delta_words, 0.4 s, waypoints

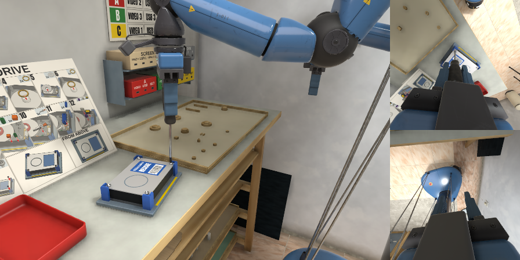R 430 210 967, -1 100 0, 39 0 92, 45. L -54 175 597, 0 100 0, 18 0 -98, 30. Base. Camera 360, 1 36 93, 100 -2 0

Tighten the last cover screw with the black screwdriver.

R right 0 L up 2 ccw 53 close 30 B500500500
